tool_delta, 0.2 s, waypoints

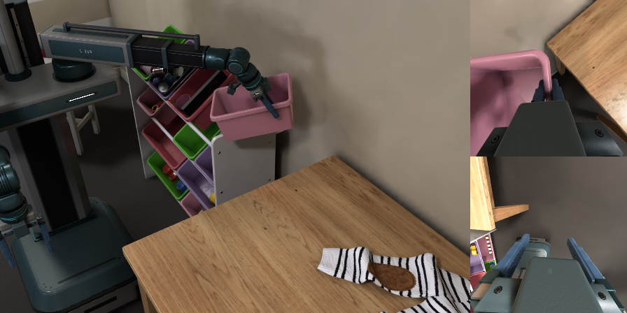R -536 935 847, 0 100 0, -85 0 -53, 80. L 110 902 1428, 50 86 10, -3 13 -99, 13. Camera 1854, -2 60 80, 100 3 0

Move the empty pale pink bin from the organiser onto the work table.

R500500500500500500500 L505548504491495517487
